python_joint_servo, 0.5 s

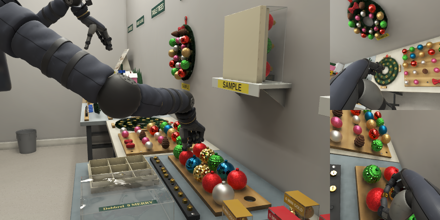R joints 41 46 -50 75 62 -46 -4, 622 -308 51, 0 0 -100, 92 39 0, 3, tips 18 33 107, 19 58 108, 6 43 68, -9 41 61, -21 40 55. L joints 92 42 -64 106 66 -97 57, 559 170 427, 0 0 -100, -100 0 0, 96, tips 15 12 123, 21 -106 124, 4 -106 125, -13 -107 122, -28 -104 102. Torso joints 762. Base. Camera -111 -965 377, 68 72 -18, 73 -69 0
right.servo_j([0.715, 0.796, -0.874, 1.315, 1.074, -0.799, -0.077])
right.gripper.move(0.003)
right.move_thumb(0.018, 0.033, 0.107)
right.move_index(0.019, 0.058, 0.108)
right.move_middle(0.006, 0.043, 0.068)
right.move_ring(-0.009, 0.041, 0.061)
right.move_little(-0.021, 0.040, 0.055)
left.servo_j([1.601, 0.735, -1.120, 1.856, 1.148, -1.700, 0.991])
left.gripper.move(0.096)
left.move_thumb(0.015, 0.012, 0.123)
left.move_index(0.021, -0.106, 0.124)
left.move_middle(0.004, -0.106, 0.125)
left.move_ring(-0.013, -0.107, 0.122)
left.move_little(-0.028, -0.104, 0.102)
torso.move(0.762)
base.move(0.000, 0.000, 0.000)

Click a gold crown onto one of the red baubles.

right.servo_j([0.714, 0.793, -0.875, 1.309, 1.072, -0.794, -0.080])
right.gripper.move(0.001)
right.move_thumb(0.018, 0.035, 0.106)
right.move_index(0.019, 0.056, 0.107)
right.move_middle(0.006, 0.043, 0.069)
right.move_ring(-0.010, 0.041, 0.061)
left.servo_j([1.601, 0.734, -1.120, 1.856, 1.148, -1.700, 0.991])
